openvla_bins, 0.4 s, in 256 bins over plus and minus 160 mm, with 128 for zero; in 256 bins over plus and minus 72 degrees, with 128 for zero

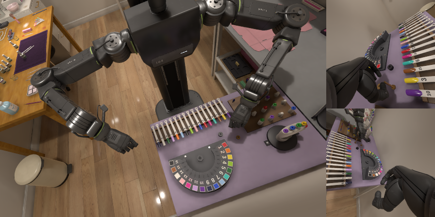R -130 138 648, 20 47 86, 89 28 -36, 10, tips 15 23 91, 15 56 91, 5 37 62, -8 34 55, -18 32 50. L 323 66 764, 15 53 84, 60 -72 34, 8, tips 14 -23 90, 15 -53 91, 6 -37 62, -9 -34 56, -18 -33 50. Base. Camera 809, -20 -47 -86

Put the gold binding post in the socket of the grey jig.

128 128 128 128 128 128 33 128 128 128 128 128 128 128 128 128 128 128 128 128 128 128 129 130 129 128 128 128 25 128 128 128 128 128 128 128 128 128 128 128 128 128 129 128 128 128 128
